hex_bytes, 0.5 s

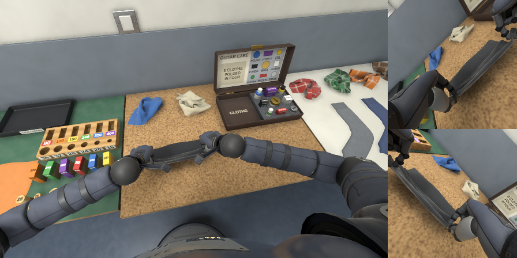R 51 627 329, 0 100 0, -46 0 89, 0, tips 15 40 123, 17 53 124, 7 45 63, -10 43 56, -22 41 51. L -167 625 272, 0 100 0, 3 0 -100, 0, tips 16 -39 123, 17 -52 124, 7 -45 63, -10 -43 56, -22 -42 51. Base. Head -8 55. Camera 692, 0 82 58, 100 0 0

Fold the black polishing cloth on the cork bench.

7A99665FF800800800FFF80180D7FA8008008008008008008008008008008008007A96A2609800800800FFF800800800800800800800800800800800800800800800800800800800800
